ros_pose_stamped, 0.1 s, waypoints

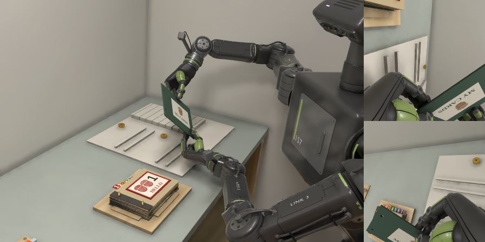R 358 -415 1062, 8 89 -45, 76 -35 -55, 0, tips 15 40 124, 24 53 125, 6 53 125, -10 43 56, -22 42 51. L 317 -342 971, 0 -89 45, -76 30 58, 0, tips 15 -40 124, 24 -53 125, 6 -53 125, -10 -40 63, -21 -39 57. Base. Camera 567 738 1528, -18 -89 -42, -98 17 7
right_pose: {position: {x: 0.3575, y: -0.4150, z: 1.0625}, orientation: {x: -0.781, y: -0.336, z: -0.252, w: 0.463}}
right_gripper: {position: 0.0000}
right_thumb: {thumb_x: 0.0153, thumb_y: 0.0398, thumb_z: 0.1237}
right_index: {index_x: 0.0237, index_y: 0.0528, index_z: 0.1253}
right_middle: {middle_x: 0.0063, middle_y: 0.0530, middle_z: 0.1246}
right_ring: {ring_x: -0.0101, ring_y: 0.0430, ring_z: 0.0560}
right_little: {little_x: -0.0218, little_y: 0.0416, little_z: 0.0514}
left_pose: {position: {x: 0.3166, y: -0.3416, z: 0.9708}, orientation: {x: 0.477, y: -0.218, z: 0.354, w: 0.775}}
left_gripper: {position: 0.0000}
left_thumb: {thumb_x: 0.0151, thumb_y: -0.0399, thumb_z: 0.1244}
left_index: {index_x: 0.0240, index_y: -0.0532, index_z: 0.1254}
left_middle: {middle_x: 0.0064, middle_y: -0.0534, middle_z: 0.1251}
left_ring: {ring_x: -0.0095, ring_y: -0.0401, ring_z: 0.0632}
left_little: {little_x: -0.0208, little_y: -0.0390, little_z: 0.0570}
base: {forward: 0.0000, left: 0.0000, turn_left: 0.000}

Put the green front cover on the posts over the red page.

right_pose: {position: {x: 0.3578, y: -0.4153, z: 1.0628}, orientation: {x: -0.783, y: -0.337, z: -0.251, w: 0.459}}
right_thumb: {thumb_x: 0.0163, thumb_y: 0.0438, thumb_z: 0.1227}
right_index: {index_x: 0.0227, index_y: 0.0508, index_z: 0.1243}
right_middle: {middle_x: 0.0063, middle_y: 0.0509, middle_z: 0.1236}
right_ring: {ring_x: -0.0104, ring_y: 0.0424, ring_z: 0.0562}
right_little: {little_x: -0.0211, little_y: 0.0408, little_z: 0.0522}
left_pose: {position: {x: 0.3164, y: -0.3414, z: 0.9705}, orientation: {x: 0.477, y: -0.218, z: 0.353, w: 0.775}}
left_thumb: {thumb_x: 0.0161, thumb_y: -0.0529, thumb_z: 0.1194}
left_index: {index_x: 0.0218, index_y: -0.0454, index_z: 0.1226}
left_middle: {middle_x: 0.0058, middle_y: -0.0472, middle_z: 0.1219}
left_ring: {ring_x: -0.0096, ring_y: -0.0406, ring_z: 0.0610}
left_little: {little_x: -0.0202, little_y: -0.0400, little_z: 0.0549}
base: {forward: -0.0001, left: 0.0002, turn_left: 0.000}
